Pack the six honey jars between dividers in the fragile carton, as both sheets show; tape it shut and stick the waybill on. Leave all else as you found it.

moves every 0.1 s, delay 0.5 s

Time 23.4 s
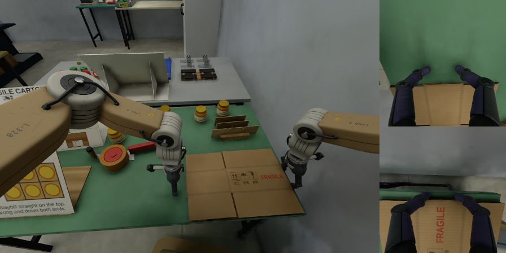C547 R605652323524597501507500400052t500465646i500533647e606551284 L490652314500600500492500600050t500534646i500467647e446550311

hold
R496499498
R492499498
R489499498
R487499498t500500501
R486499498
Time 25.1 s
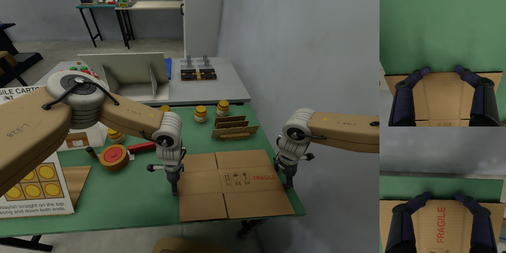C547 R596652322524597501506500400050t500467646i500534647e602551286 L490652315500600500492500600050t500534646i500467647e446550312

R476499505500497500500 L478499494500497500500
R476499504500497500500 L478499493500497500500
R476499504501497500500 L478499494500497500500
R476499504501497500500 L478499494500497500500
R476499505500497500500 L478499494500497500500
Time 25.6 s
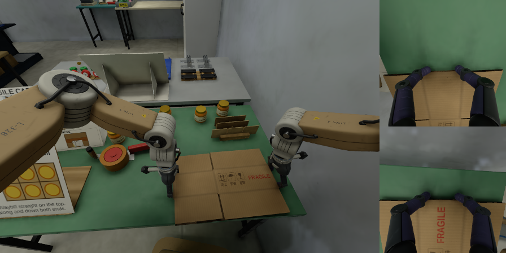C547 R590652324524597502510499400050t500466646i500533646e599552287 L484652313500600500490500600050t500534646i500467647e442550312

R476499505500497500500 L478499493500497500500
R477499504501497500500 L479499494500497500500
R477499504501497500500t500500501 L478499494500497500500
R477499504501497500500 L479499494500497500500
R476499504500497501500 L479499494500497500500
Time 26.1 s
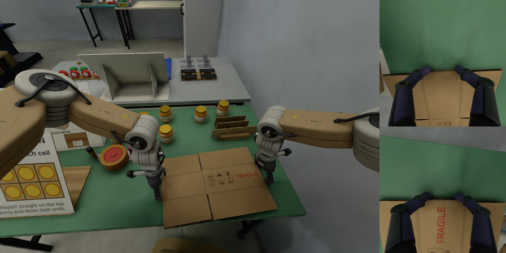C547 R578652326524597503515499401050t500466645i500533646e589553290 L473652310500600500485500599050t500534646i500467647e432550312

R477499504500497501500 L479499494500497501500e484496497
R480500503500497500500 L482499494500497501500
R484500502 L486499495
R491499501t500499500 L490498496500499500500
R500498500 L493497498
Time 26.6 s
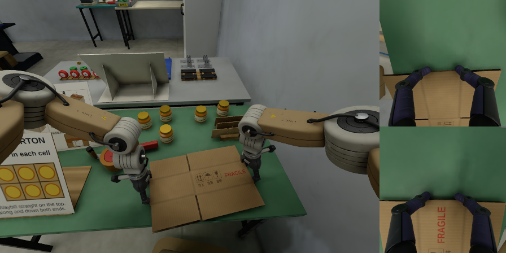C547 R566652329524597505520499402050t500467646i500533647e578555291 L462652307501600500479500598050t500534646i500467647e420550311

R506491500500499502500 L496490498
R507480500499499505500 L497479498
R507468500498500509500 L498468498
R506460499498500511500 L497460498
R505456500498500512500e531468501 L497456498
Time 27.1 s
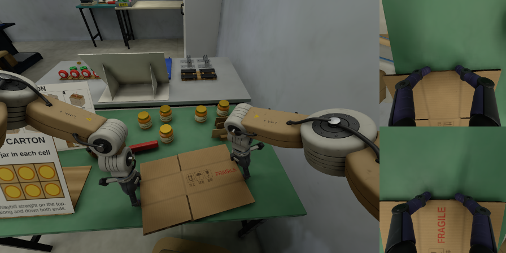C547 R558652331524597505523499403049t500467646i500533647e568556290 L455652305500600500476500597050t500534646i500467647e413548309

R504455500497500513500e527467497 L498456498
R504464499497500510500e519475498 L499466498
R503481499 L499482499
R501495499499500502500 L500494499
hold
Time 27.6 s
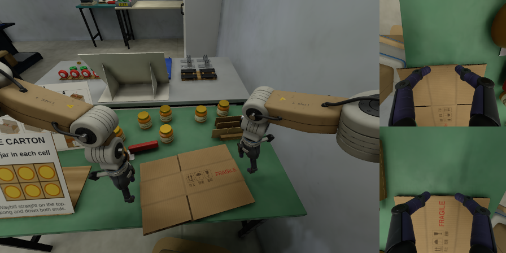C547 R560638332511599503525500403050t500466646i500533647e580547292 L452638305500600501476499597050t500534646i500467647e409540307

hold
hold
R501499497
R502499496 L502499498
L503499498
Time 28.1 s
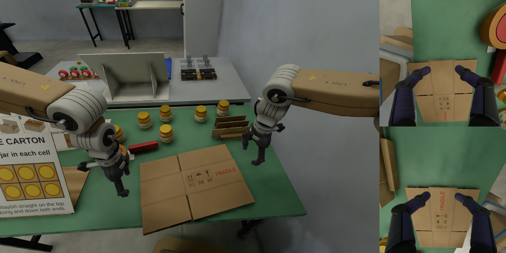C547 R561627333500600500525500403050t500466646i500533647e589537291 L452627304500600501476500597050t500534646i500467647e406530306

R502499498
hold
hold
R500499498
R500497498e497499501 L500496498e500500500
R500490498e496495501 L500490498e496502500
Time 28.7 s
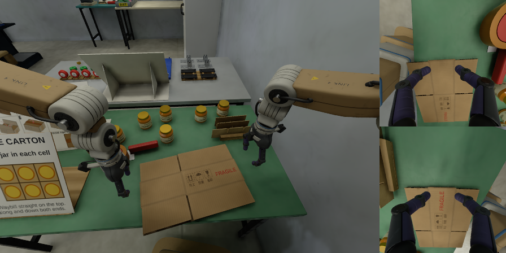C547 R561627332500600500524500403050t500466646i500533647e590537290 L452627304500600500476500597050t500534646i500467647e407530306

R500482499e496489500 L501482499e494501499
R501476498e497483500 L500477499e495496499
R501471498e497478500 L501471499e495491498
R501467498e497475500 L501467499e496488498
R500471498e496478500 L501471499e498488499
R500475498e496480500 L500475498e499489499
